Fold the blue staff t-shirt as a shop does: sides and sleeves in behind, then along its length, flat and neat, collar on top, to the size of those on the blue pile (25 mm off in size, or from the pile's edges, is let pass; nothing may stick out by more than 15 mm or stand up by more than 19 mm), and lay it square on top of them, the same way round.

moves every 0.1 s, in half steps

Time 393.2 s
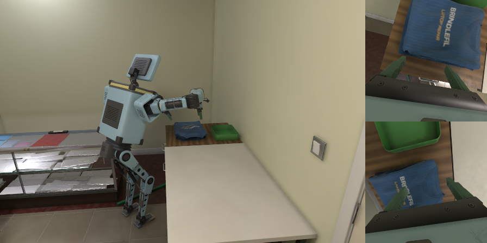C519 R536660737513599502510501401100e516604661 L468676780549587505510500400099e390635835

R501476461 L501456514497500523500
R501476459 L504456518497500523500
R501476461 L504458518497500523500
R501478463 L504462516499500521500
R502480467e490498476 L504466516498500519500
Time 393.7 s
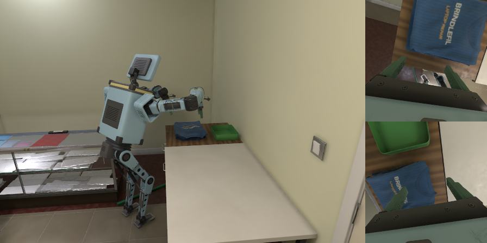C519 R537654726513599502510500400100e513604651 L469665785530595503510500400099e395624834

R500486475e492496481 L505474511499500515500
R500490484 L504482509498500509500
L501492504499500504500
hold
hold
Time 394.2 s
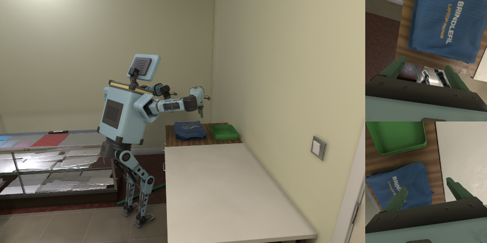C519 R537652723513599502510500401100e512604648 L470662786525597503510500400099e397621832

hold
hold
hold
hold
hold
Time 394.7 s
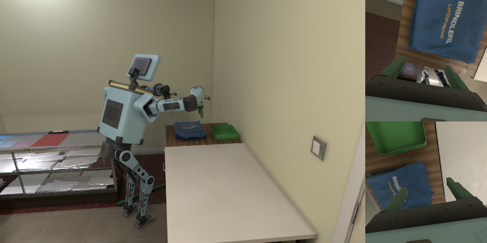C519 R537652723513599502510500400100e512604648 L470662786525597503510500400099e397621832

hold
hold
hold
hold
hold
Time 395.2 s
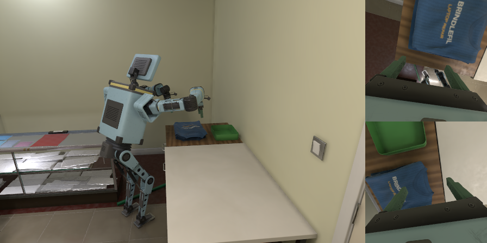C519 R537652723513599502510500400100e512604648 L470662786525597503510500400099e397621832

done
